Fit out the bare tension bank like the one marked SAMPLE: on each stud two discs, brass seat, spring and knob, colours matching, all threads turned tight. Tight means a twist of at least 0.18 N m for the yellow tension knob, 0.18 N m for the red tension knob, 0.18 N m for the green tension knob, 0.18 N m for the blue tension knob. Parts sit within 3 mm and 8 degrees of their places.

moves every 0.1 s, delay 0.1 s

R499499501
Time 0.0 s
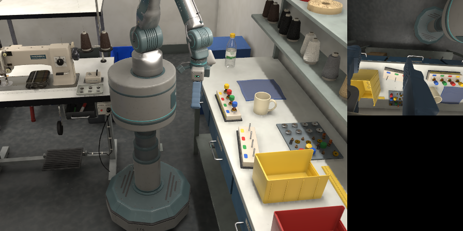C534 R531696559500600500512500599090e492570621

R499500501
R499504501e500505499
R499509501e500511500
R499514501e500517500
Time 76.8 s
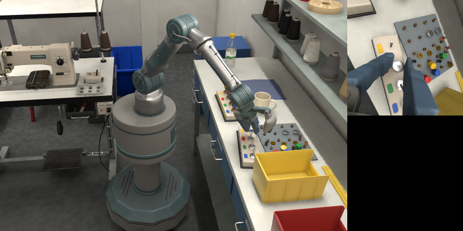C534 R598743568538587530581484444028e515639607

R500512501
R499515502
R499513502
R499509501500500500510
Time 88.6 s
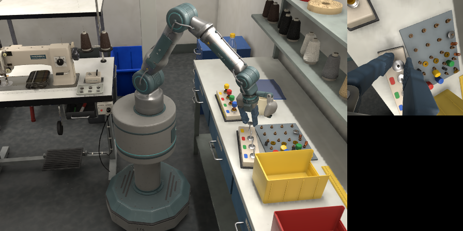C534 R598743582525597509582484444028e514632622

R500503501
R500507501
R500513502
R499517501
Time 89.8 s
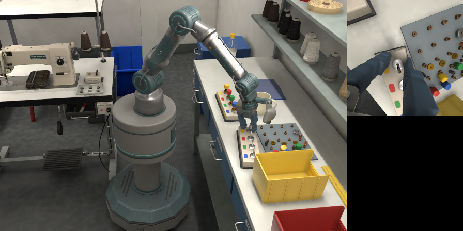C534 R599751582524597508582484445035e518635620

hold
hold
hold
R499494501
R499488501
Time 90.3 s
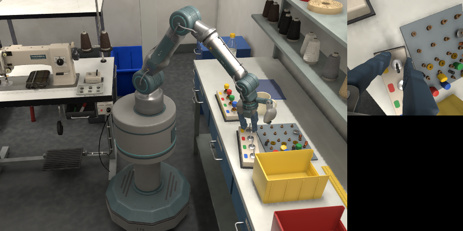C534 R599751582524597508582484445035e518635620

R500478501
R500472501
R504472501501500499500
R509479503502500499500
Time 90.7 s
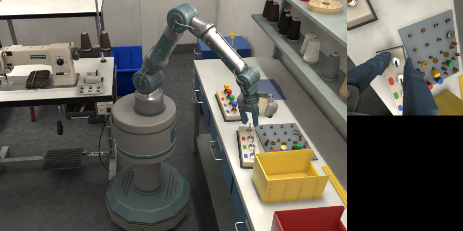C534 R600741582525596508582484445035e514632623

R521486504504499498500
R532493506506498497500
R545500506508497495500
R555505507510497493500
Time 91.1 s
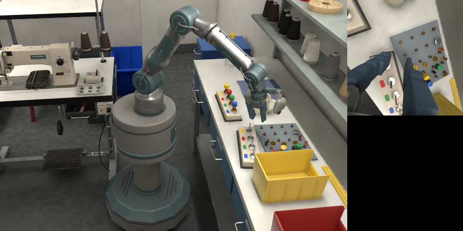C534 R613738584528594517582485445035e521637619

R560509507510496493500
R562512507510496492500
R560513506510497492500
R556514505510497492500
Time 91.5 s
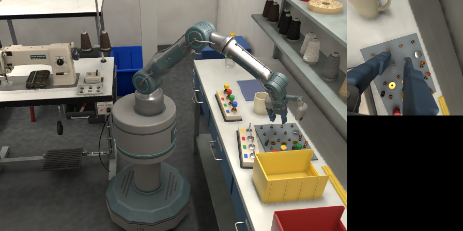C534 R638743587535588532584486448035e538653611

R546513505508497494500
R535513505506498495500
R523510503504500496500
R513508502503500497500
